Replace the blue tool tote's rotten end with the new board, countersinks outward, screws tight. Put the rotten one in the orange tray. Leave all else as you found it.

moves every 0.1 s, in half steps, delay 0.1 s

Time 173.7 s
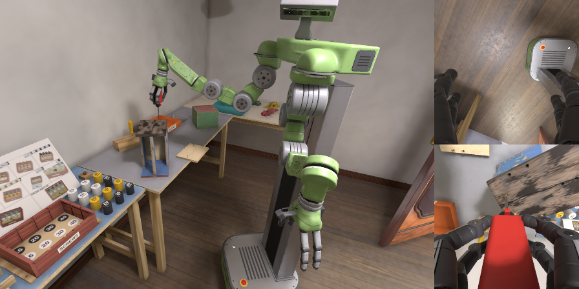C528 R416600565475597506477500403035t519476645i518527645m482524645r482475645e497575546 L567640362500600500482500598126t518574647i518426647m482426647r482574647e577605433

hold
hold
R497542503
R497542503
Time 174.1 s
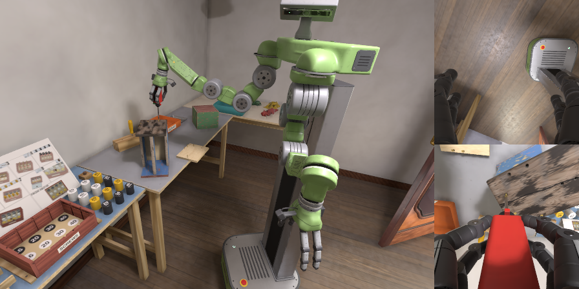C528 R416599565475597506477500403035t519476645i518527645m482524645r482475645e496575546 L567640362500600500482500598126t518574647i518426647m482426647r482574647e577605433

R497542503
hold
hold
hold
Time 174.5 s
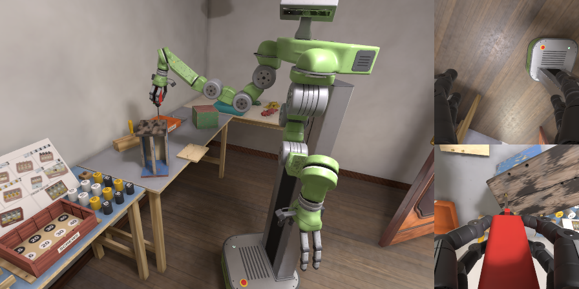C528 R416599565475597506477500403035t519476645i518527645m482524645r482475645e497575546 L567640362500600500482500598126t518574647i518426647m482426647r482574647e577605433

R496528505
R496516505
R496506505
R499498504
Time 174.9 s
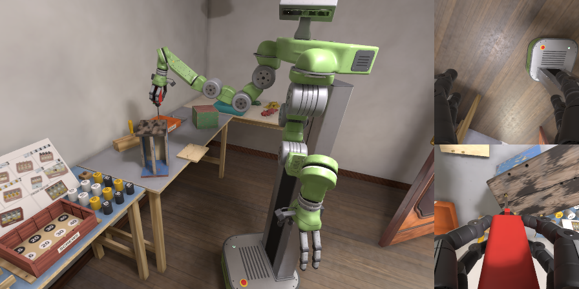C528 R415599565477597505477500403035t519476645i518527645m482524645r482475645e496574546 L567640362500600500482500598126t518574647i518426647m482426647r482574647e577606433

R502492501
R504486499
R504478499
R504470499
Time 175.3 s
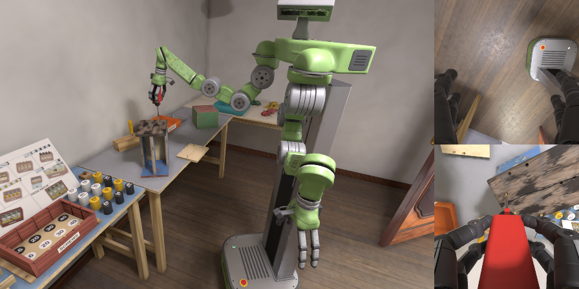C528 R415598566478597505477500403035t519476645i518527645m482524645r482475645e496572547 L566640362500600500482500598126t518574647i518426647m482426647r482574647e577605433

R505464498
R505464498
R503476499
hold
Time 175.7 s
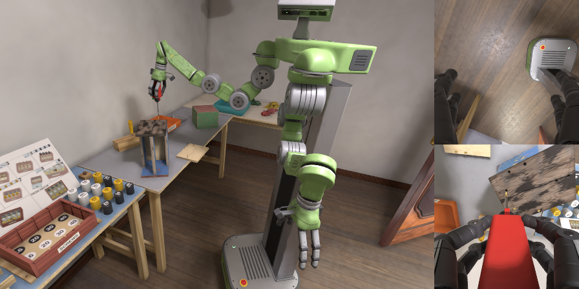C528 R415591566478597505477500403035t519476645i518527645m482524645r482475645e495568547 L566640362500600500482500598126t518574647i518426647m482426647r482574647e577605433

hold
R504496499
R508496501
R525496507500504500500
R545498516500508500500
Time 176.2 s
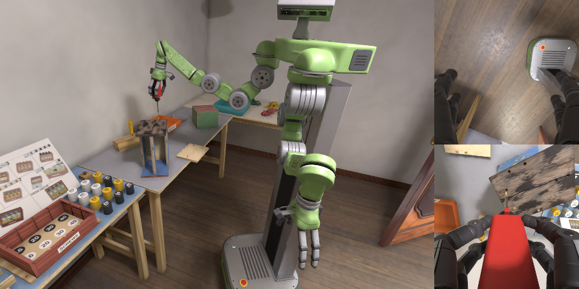C528 R415591566478597505477500403035t519476645i518527645m482524645r482475645e495567547 L566640362500600500482500598126t518574647i518426647m482426647r482574647e577605433

R571504527502510501500e554518502
R588516533500514500500e571524502
R588540533500514500500
R579562530501512498500
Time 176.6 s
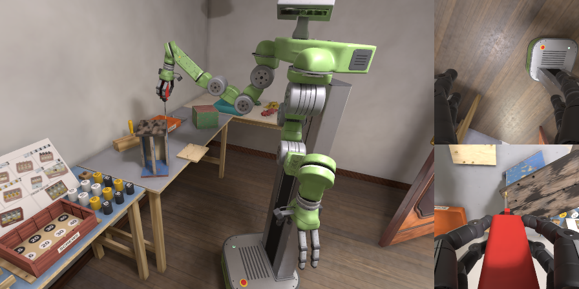C528 R428593571477597507470500405035t519476645i518527645m482524645r482475645e506571547 L566640362500600500482500598126t518574647i518426647m482426647r482574647e577605433

R565582525501510496500
R554590521499510497500
R548594519499508497500
R547594517501506498500
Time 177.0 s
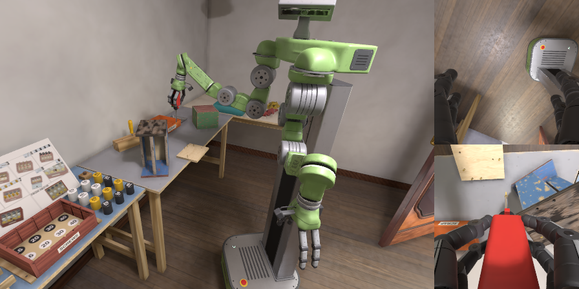C528 R441609576478597509463500407035t519476645i518527645m482524645r482475645e518585547 L566640362500600500482500598126t518574647i518426647m482426647r482574647e577605433

R547594517501506498500
R545594516501508498500
R545594516500508500500
R542596515500506500500
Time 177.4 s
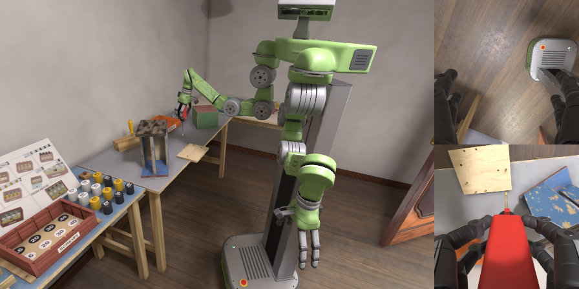C528 R450629580479597510458500409035t519476645i518527645m482524645r482475645e528600545 L566640362500600500482500598126t518574647i518426647m482426647r482574647e577605433

R540592514500506500500
R534586512500506500500
R522576510
R510564508
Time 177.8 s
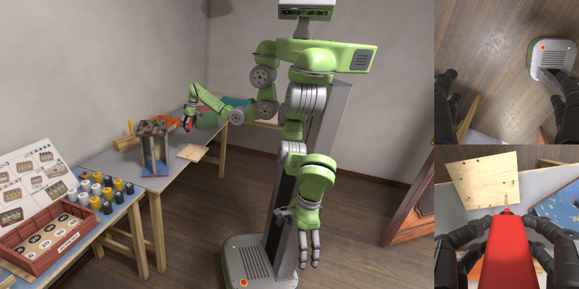C528 R458649583480597511454500411035t519476645i518527645m482524645r482475645e536611543 L566640362500600500482500598126t518574647i518426647m482426647r482574647e577605433

R503544503
R502526501
hold
R503500499
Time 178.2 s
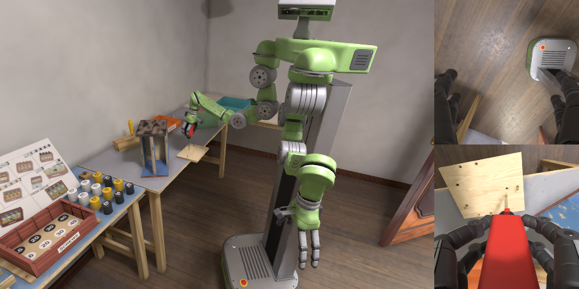C528 R459660585480597511454500411035t519476645i518527645m482524645r482475645e538615542 L566640362500600500482500598126t518574647i518426647m482426647r482574647e577605433

hold
hold
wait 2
R500496500
hold
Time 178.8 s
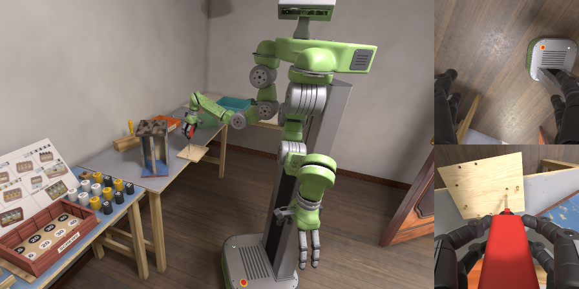C528 R459660584480597511454500411035t519476645i518527645m482524645r482475645e538615542 L566640362500600500482500598126t518574647i518426647m482426647r482574647e577605433

hold
hold
hold
hold
hold
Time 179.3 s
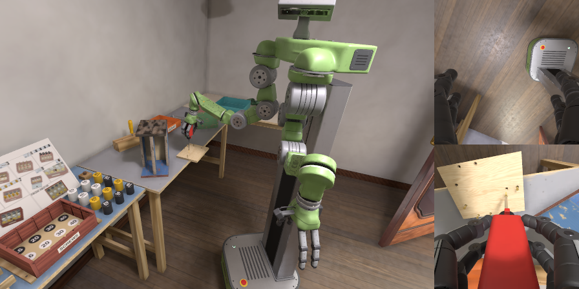C528 R459660584480597511454500411035t519476645i518527645m482524645r482475645e538615542 L566640362500600500482500598126t518574647i518426647m482426647r482574647e577605433

R506502496e503514497
R509508493e506516496
R508508494e508510496
R505504498e505502498
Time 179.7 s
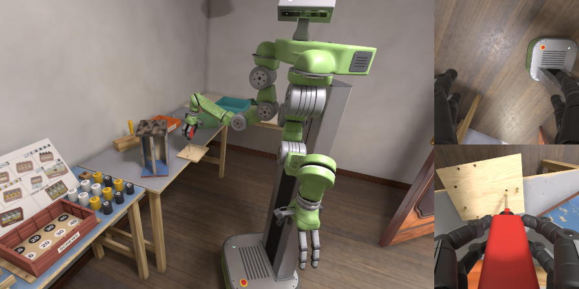C528 R459662584480597511454500411035t519476645i518527645m482524645r482475645e539617542 L566640362500600500482500598126t518574647i518426647m482426647r482574647e577606433

R504512499e503504497
R503518499e503504497
R503516499
R501512503498500499500
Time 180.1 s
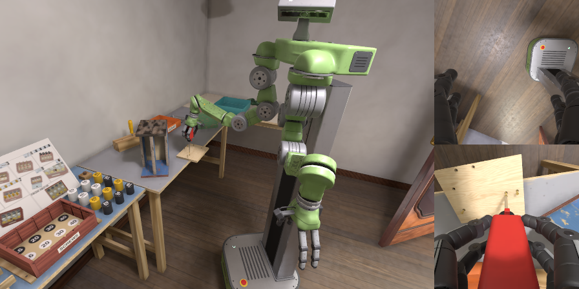C528 R460665583480597511454500411035t519476645i518527645m482524645r482475645e539618542 L566640362500600500482500598126t518574647i518426647m482426647r482574647e577606433

R494508517487500493500
R486502533474500489500
R481502542467500484500
R480506544464502483500
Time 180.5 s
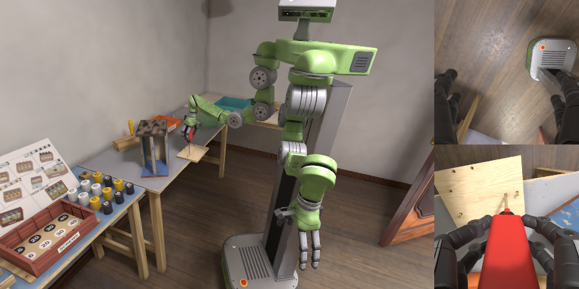C528 R458667588485599499454492412035t519476645i518527645m482524645r482475645e534616546 L566640362500600500482500598126t518574647i518426647m482426647r482574647e577606433

R481508542465500484500
R485508537467500484500
R492504523478500490500
R499494510
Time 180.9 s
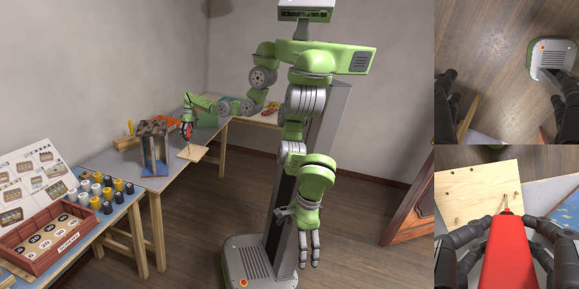C528 R454669595498597474451477416035t519476645i518527645m482524645r482475645e518606563 L566640362500600500482500598126t518574647i518426647m482426647r482574647e577606433

R505474498509500505500
R509456486521500512500
R513442475529500514500
R517434470531500515500
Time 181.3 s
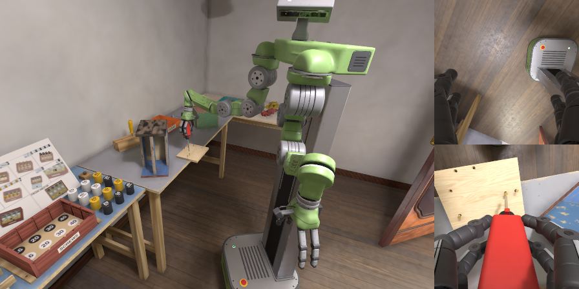C528 R454664595493598482452481414035t519476645i518527645m482524645r482475645e519605562 L566640362500600500482500598126t518574647i518426647m482426647r482574647e577606433

R516434467529500514500
R515442469526500511500
R509462480515500505500
hold
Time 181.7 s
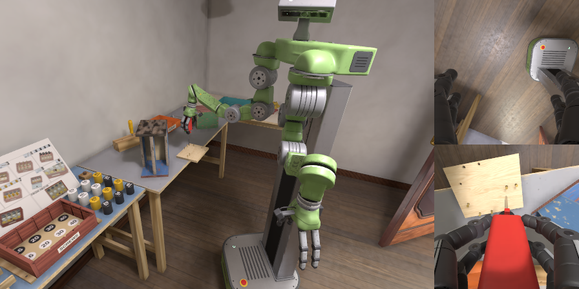C528 R457652589484599502454494412035t519476645i518527645m482524645r482475645e530609550 L566640362500600500482500598126t518574647i518426647m482426647r482574647e577606433

R500498500500500500500
R501498503
hold
hold
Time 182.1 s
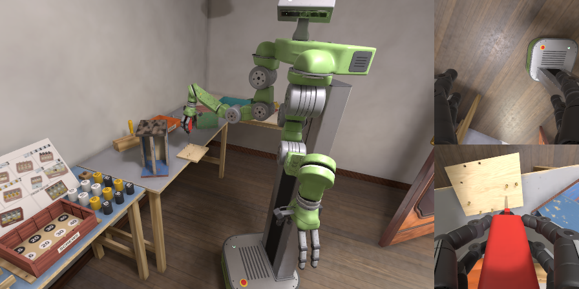C528 R457651589484599502453494412035t519476645i518527645m482524645r482475645e531610549 L566640362500600500482500598126t518574647i518426647m482426647r482574647e577606433

hold
hold
R490478492500498500500
R477456488502496501500
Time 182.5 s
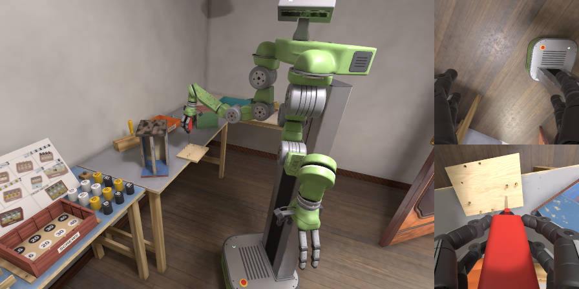C528 R457651589484599502453494412035t519476645i518527645m482524645r482475645e531609549 L566640362500600500482500598126t518574647i518426647m482426647r482574647e577606433

R464428481503494503500
R455410476503494503500
R450400472503494503500
R449400471504492501500
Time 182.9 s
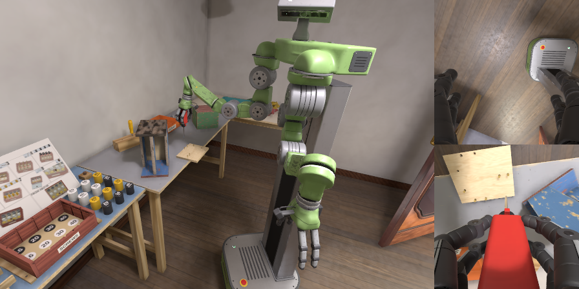C528 R448636585482598503457495410035t519476645i518527645m482524645r482475645e525603549 L566640362500600500482500598126t518574647i518426647m482426647r482574647e577606433

R450400472503492503500
R449400471505492504500
R450400474505492504500
R448402473503492503500
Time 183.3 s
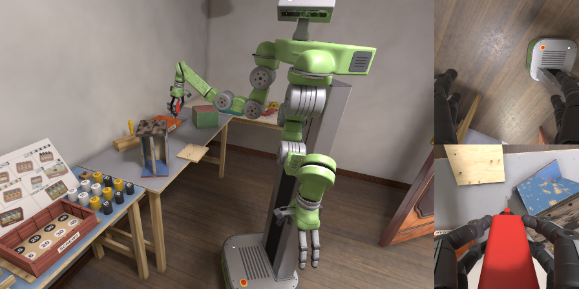C528 R437616579480598506462498407035t519476645i518527645m482524645r482475645e515591550 L566640362500600500482500598126t518574647i518426647m482426647r482574647e577606433

R442406471503492503500
R434418466503490503500
R420444463503488503500e435440492
R408466461501486503500e429450490
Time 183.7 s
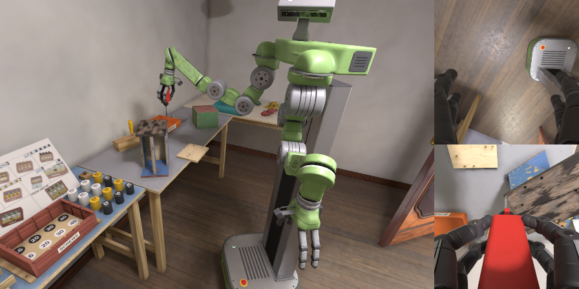C528 R423598573479598506469499405035t519476645i518527645m482524645r482475645e503576549 L566640362500600500482500598126t518574647i518426647m482426647r482574647e577606433

R405484462501486503500e429460490
R412494467501486504500e436466490
R429504473501490504500e452476492
R450512480501492504500e465486492
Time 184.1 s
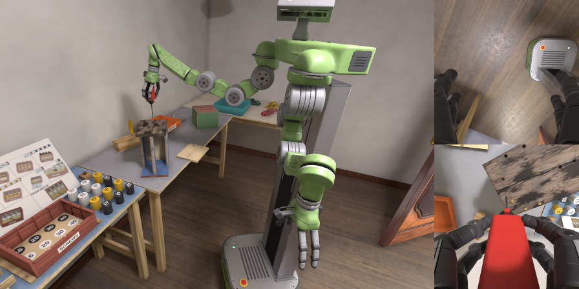C528 R404596565479598505478500402035t519476645i518527645m482524645r482475645e488565547 L566640362500600500482500598126t518574647i518426647m482426647r482574647e577606433

R476516489e482504496
R495516496e494514498
Re500514500
R504502501
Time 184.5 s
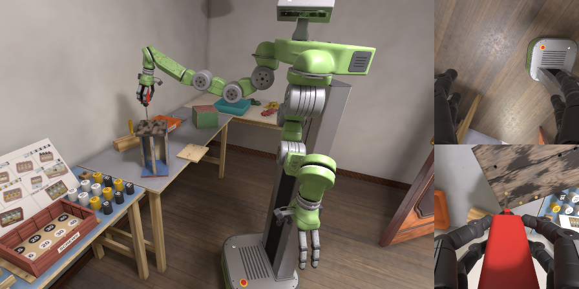C528 R398600563478597504481500402035t519476645i518527645m482524645r482475645e484564546 L566640362500600500482500598126t518574647i518426647m482426647r482574647e577606433

R502498501499500502500
R503498499
hold
hold
hold
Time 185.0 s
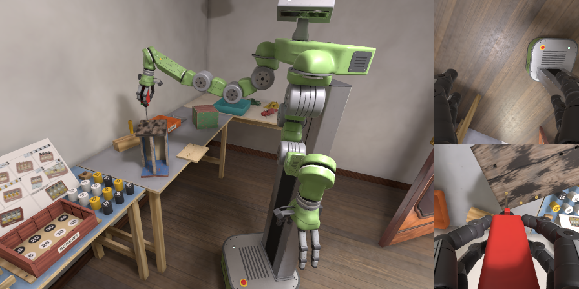C528 R398600563477597504481499402035t519476645i518527645m482524645r482475645e484565546 L566640362500600500482500598126t518574647i518426647m482426647r482574647e577606433

R510498497
R512500496
R510508495
R505512498
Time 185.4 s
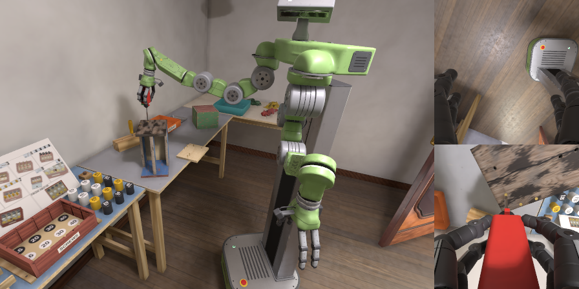C528 R399600563477597504481499402035t519476645i518527645m482524645r482475645e485566546 L566640362500600500482500598126t518574647i518426647m482426647r482574647e577606433

R505520498
R504528499
R503536499
R500542500
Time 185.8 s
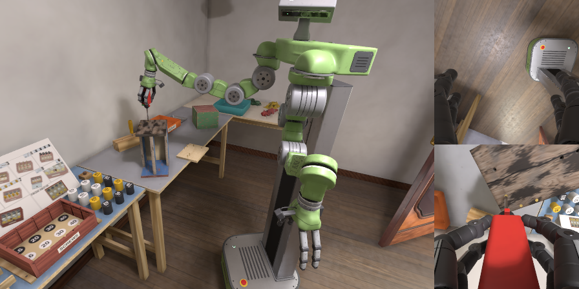C528 R400602563476597505481500402035t519476645i518527645m482524645r482475645e485568546 L567640362500600500482500598126t518574647i518426647m482426647r482574647e577606433

R497540501
hold
R497540501
hold
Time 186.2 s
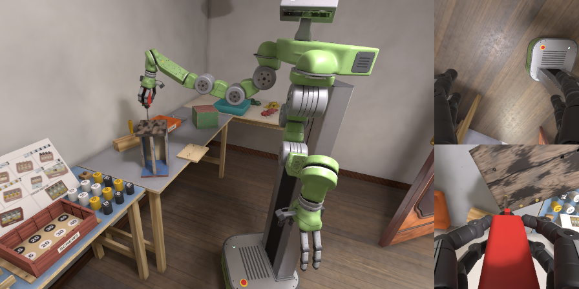C528 R400602563475597505480500402035t519476645i518527645m482524645r482475645e485569546 L567640362500600500482500598126t518574647i518426647m482426647r482574647e577606433

R497540501
R497540501
R497540501
R497540501
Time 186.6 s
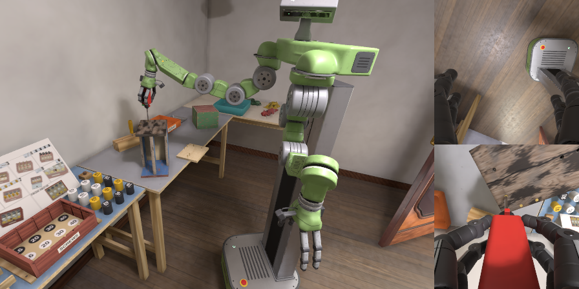C528 R400602563475597505480500402035t519476645i518527645m482524645r482475645e485569546 L567640362500600500482500598126t518574647i518426647m482426647r482574647e577606433

R497540501
R497540501
R497540501
R497540501
